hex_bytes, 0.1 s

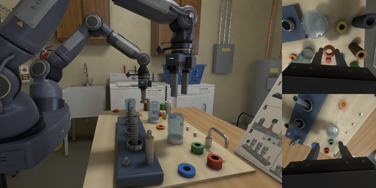R 129 78 487, 0 100 0, 68 0 73, 57. L 15 179 818, 0 100 0, 11 0 99, 37. Base. Camera 280, 0 17 99, 100 0 0

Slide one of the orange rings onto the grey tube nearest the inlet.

8008008008008008007AB81D75D7058007D47F2FFF800800800
